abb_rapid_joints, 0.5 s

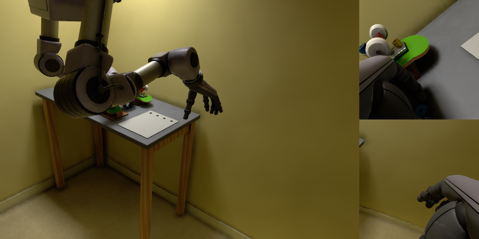R joints -36 30 139 9 -65 24, 306 -329 1006, 0 0 -100, 100 0 0, 96, tips 15 -12 123, 26 105 124, 5 106 125, -16 106 122, -40 102 103. L joints -17 -3 91 -17 -39 22, 368 279 796, 0 1 -100, -97 -25 0, 23, tips 15 -28 124, 22 -66 125, 5 -66 125, -11 -40 66, -27 -37 59. Torso joints 764. Base. Camera -280 -875 1348, 61 67 -43, 76 -64 8
T_ROB_R: MoveAbsJ [-35.7,29.6,139.2,9.4,-64.6,24.4], vmax, fine, tool0;
T_ROB_R: g_MoveTo 96.0;
T_ROB_R: Set_thumb [15.0,-12.1,123.1];
T_ROB_R: Set_index [25.9,105.4,124.4];
T_ROB_R: Set_middle [5.0,106.3,125.3];
T_ROB_R: Set_ring [-16.1,106.2,121.7];
T_ROB_R: Set_little [-39.7,102.0,103.2];
T_ROB_L: MoveAbsJ [-16.8,-2.7,91.2,-16.8,-39.1,22.4], vmax, fine, tool0;
T_ROB_L: g_MoveTo 22.8;
T_ROB_L: Set_thumb [15.1,-27.9,124.3];
T_ROB_L: Set_index [22.1,-65.8,125.4];
T_ROB_L: Set_middle [5.0,-65.6,125.4];
T_ROB_L: Set_ring [-11.3,-40.1,66.2];
T_ROB_L: Set_little [-27.0,-37.2,59.1];
Set_torso [763.7];
Set_base [0.0,0.0,0.0];

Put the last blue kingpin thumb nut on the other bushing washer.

T_ROB_R: Set_thumb [15.0,-12.0,123.1];
T_ROB_L: g_MoveTo 11.2;
T_ROB_L: Set_thumb [15.1,-30.5,124.4];
T_ROB_L: Set_index [20.7,-56.1,125.4];
T_ROB_L: Set_middle [5.0,-60.0,125.6];
T_ROB_L: Set_ring [-11.3,-40.1,66.3];
T_ROB_L: Set_little [-27.2,-37.2,59.2];
